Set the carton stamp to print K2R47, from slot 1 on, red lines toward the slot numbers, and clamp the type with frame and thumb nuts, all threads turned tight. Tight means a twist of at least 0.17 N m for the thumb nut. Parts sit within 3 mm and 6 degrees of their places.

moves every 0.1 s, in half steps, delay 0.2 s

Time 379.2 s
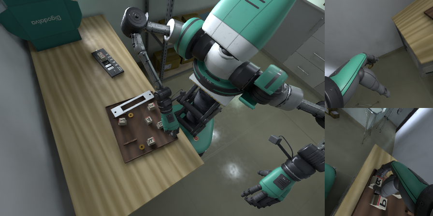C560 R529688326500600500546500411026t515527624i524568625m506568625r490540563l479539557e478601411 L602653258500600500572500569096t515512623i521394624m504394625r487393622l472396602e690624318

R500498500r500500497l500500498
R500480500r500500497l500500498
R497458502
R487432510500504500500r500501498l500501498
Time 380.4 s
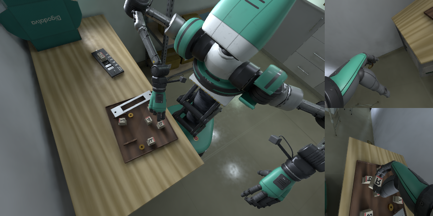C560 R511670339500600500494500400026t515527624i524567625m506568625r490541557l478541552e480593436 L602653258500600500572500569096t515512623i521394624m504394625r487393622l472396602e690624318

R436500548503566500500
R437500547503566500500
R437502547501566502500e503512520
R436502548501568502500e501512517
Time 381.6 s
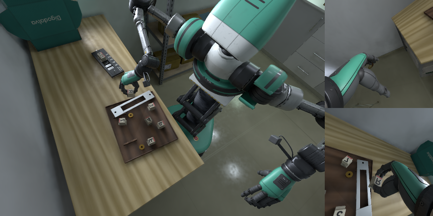C560 R471669371501600499400500499026t515527624i524567625m506568625r490542556l478542551e482600454 L602653258500600500572500569096t515512623i521394624m504394625r487393622l472396602e690624318

R449500561503568500500e497514502
R450500562501568502500e498516507
R451500564501566502500
R454500564502566499500
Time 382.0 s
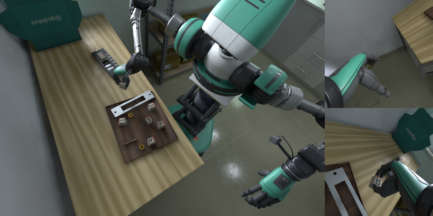C560 R460669384500600500412501547026t515527624i524567625m506568625r490542556l478542551e482601455 L602653258500600500572500569096t515512623i521394624m504394625r487393622l472396602e690624318

R457500565502566499500
R458500566503566500500e504496505
R459500568501566502500e508480504
R459498568500566500500e509472498
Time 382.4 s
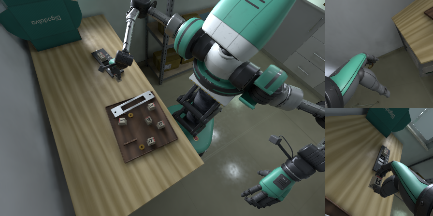C560 R451670398501600500445501584026t515527624i524567625m506568625r490542556l478542551e482604458 L602653258500600500572500569096t515512623i521394624m504394625r487393622l472396602e690624318

R461498567500566500500e508466491
R459500565503566500500e506466485
R458498566502566499500e506464478
R458498566500566500500e505464473
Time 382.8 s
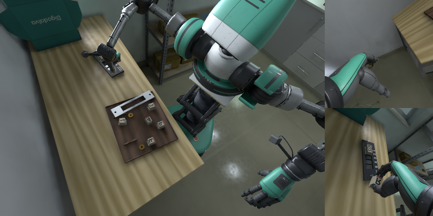C560 R442670413500600500493500600026t515527624i524567625m506568625r490542556l478542551e484599458 L602653258500600500572500569096t515512623i521394624m504394625r487393622l472396602e690624318

R459498565500564500500e501470469
R459500565500564500500e496478462
R461504567500564500500e489488457
R459506565500558500500e485504461
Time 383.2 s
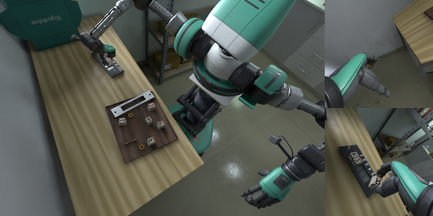C560 R433670428501600499541500591026t515527624i524567625m506568625r490542556l478542551e485592453 L602653258500600500572500569096t515512623i521394624m504394625r487393622l472396602e690624318

R461510561501550502500e481520472
R470520546501530502500
R481524530500512500500
R492524516
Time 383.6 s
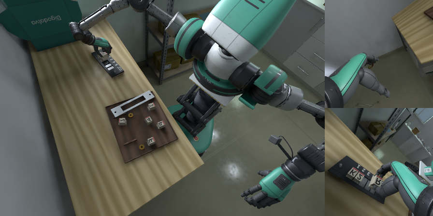C560 R425672442500600500574500567026t515527624i524567625m506568625r490542556l478542551e482593445 L602653258500600500572500569096t515512623i521394624m504394625r487393622l472396602e690624318

R498518504
R500510497
Rt501519494m500491497r500501500
R500500500
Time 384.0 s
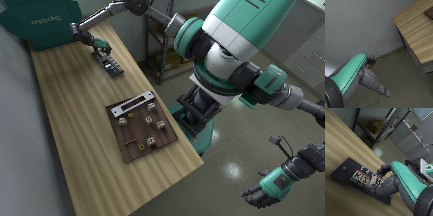C560 R423676444500600500576500565026t515527624i524567625m506568625r490542556l478542551e480597444 L602653258500600500572500569096t515512623i521394624m504394625r487393622l472396602e690624318

hold
hold
hold
hold
hold
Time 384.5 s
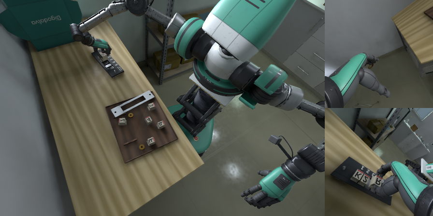C560 R423677444500600500576500565026t514527624i524567625m507568625r490543556l478542551e480597444 L602653258500600500572500569096t515512623i521394624m504394625r487393622l472396602e690624318

hold
R501510504500504500500
R501520507500506500500
R499528506500504500500
R498530501
R500524500
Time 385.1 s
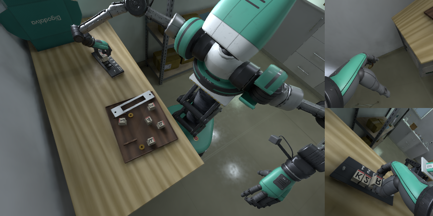C560 R423680445500600500577500563026t514527624i524567625m507568625r490543556l478542551e479599444 L602653258500600500572500569096t515512623i521394624m504394625r487393622l472396602e690624318

R500514500
R500508500
R500508500
R500510500
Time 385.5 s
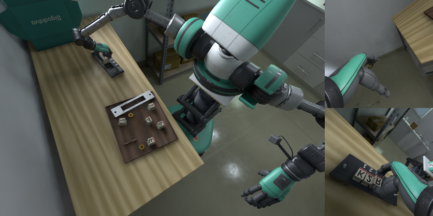C560 R423684445500600500578500563026t514527624i524567625m507568625r490543556l478542551e478601444 L602653258500600500572500569096t515512623i521394624m504394625r487393622l472396602e690624318

R501510502
R501506502
R500504500
hold
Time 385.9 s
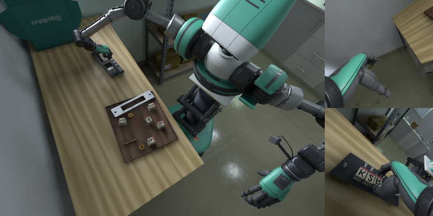C560 R423686445500600500578500563026t514527624i524567625m507568625r490543556l478542551e478602443 L602653258500600500572500569096t515512623i521394624m504394625r487393622l472396602e690624318

Rt503520495i498490497m499491497
hold
hold
hold
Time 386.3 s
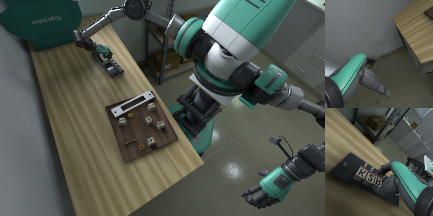C560 R423687445500600500578500563026t514526624i524567625m507568625r490543556l478542551e478603443 L602653258500600500572500569096t515512623i521394624m504394625r487393622l472396602e690624318

Rt501510498i499495499m500496499
Rt500500499i501500500m501500500
Rt500499500i500501500m500501500
Rt500499500i500502500m500502500
Rt500499500i500502500m500502500
Rt500498500i500503500m500503500
Rt500496500i500504500m500503500
Rr500499502l500499501
Rt501498500l500498504
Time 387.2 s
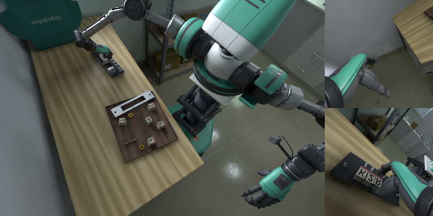C560 R423687445500600500578500563032t514523624i524570625m507570625r490543556l478542551e478603443 L602653258500600500572500569096t515512623i521394624m504394625r487393622l472396602e690624318

Rm500501500r500498506l501497504
R501488502r500499504l501499505
R501468502
R505446491500496500500r500500502l500500503
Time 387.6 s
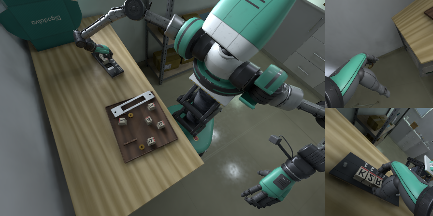C560 R423687445500600500578500563038t515520624i524573625m507573625r490541559l478540554e478603443 L602653258500600500572500569096t515512623i521394624m504394625r487393622l472396602e690624318

R512428473500488500500r500500502
R519434457500470500500r500500502l500500502
R525456447503450500500r500500502
R525478445503438500500r500500502l501500501e525450493
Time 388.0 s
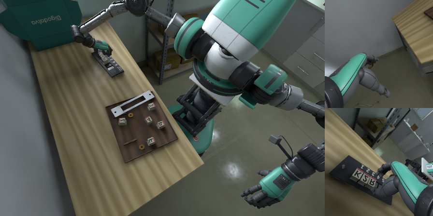C560 R424676443500600499575501566038t515520624i524573625m507573625r490541563l478539558e480596445 L602653258500600500572500569096t515512623i521394624m504394625r487393622l472396602e690624318

R525488442500434500500e522456493
R525494442500432500500
R525496442500432500500
R527500443500434500500e512490516
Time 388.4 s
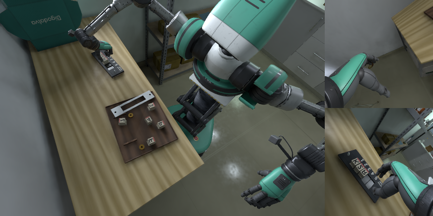C560 R429670431500600500540500592038t515520624i524573625m507573625r490541565l479539559e486586444 L602654258500600500572500569096t515512623i521394624m504394625r487393622l472396602e690624318

R525500442500434500500e510496520
R525500442500434500500
R525498442500434500500
R527498441500434500500e508496517
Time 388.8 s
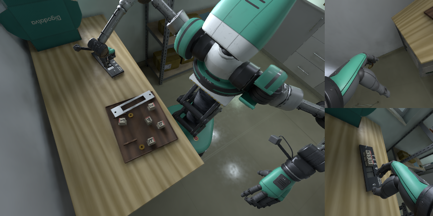C560 R435670418500600500490500599038t515520624i524573625m507573625r490541565l479539559e489582447 L602654258500600500572500569096t515512623i521394624m504394625r487393622l472396602e690624318

R527500441499434498500e503508526
R525500442499434498500e503506523
R527500443498434501500e508500517
R530500444498432501500e510496515
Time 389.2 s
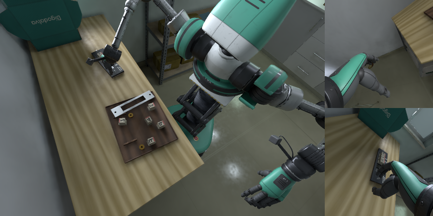C560 R440670404500600501443500582038t515520624i524573625m507573625r490541565l479539559e491581449 L602653258500600500572500569096t515512623i521394624m504394625r487393622l472396602e690624318

R531500445500434500500
R534498446500434500500
R536500449497434500500
R537500450497434500500
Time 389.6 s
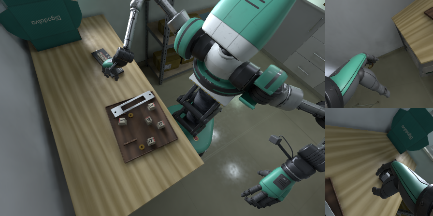C560 R446670392500600501410500544038t515520624i524573625m507573625r490541565l479539559e492580452 L602653258500600500572500569096t515512623i521394624m504394625r487393622l472396602e690624318

R539500449500434500500e506506521
R540498451500434500500e506506518
R543498454500432500500e503510520
R545498454497432500500e502510519
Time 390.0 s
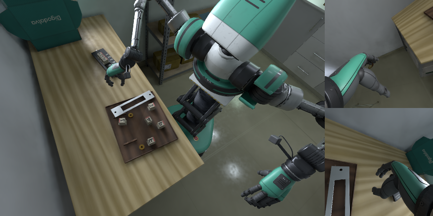C560 R455670380500600501400500494038t515520624i524573625m507573625r490541565l479539559e493582457 L602653258500600500572500569096t515512623i521394624m504394625r487393622l472396602e690624318

R547500456497434500500
R546502459499434498500
R546500459499434498500
R548500457499434498500
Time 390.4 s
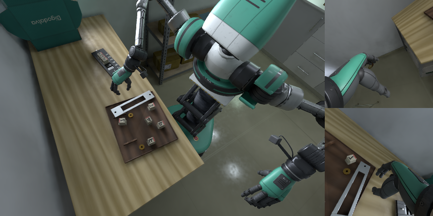C560 R464670370499600501416500446038t515520624i524573625m507573625r490541565l479539559e494583460 L602653258500600500572500569096t515512623i521394624m504394625r487393622l472396602e690624318

R548498457499434498500e495494481
R546498459499434498500e490498477
R548500457499434498500
R548500457499434498500
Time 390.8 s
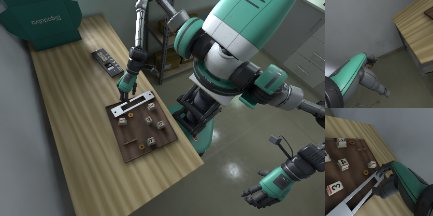C560 R475670361500600501453501412038t515520624i524573625m507573625r490541565l479539559e493583458 L602653258500600500572500569096t515512623i521394624m504394625r487393622l472396602e690624318

R548500457499434498500
R546502459499432498500
R548504457499432498500
R549510456499438498500
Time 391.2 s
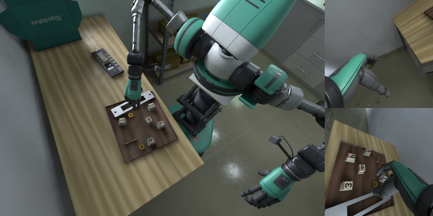C560 R485670351499600501501501400038t515520624i524573625m507573625r490541565l479539559e486589453 L602653258500600500572500569096t515512623i521394624m504394625r487393622l472396602e690624318

R552518456500446497500
R543526464500462497500
R525536480499482498500
R509532493
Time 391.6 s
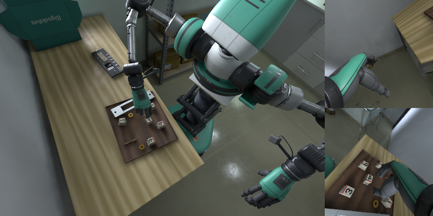C560 R496672342499600501546501411038t515520624i524573625m507573625r490541565l479539559e479596441 L602653258500600500572500569096t515512623i521394624m504394625r487393622l472396602e690624318

R503520500
R501508502
R500502500
hold
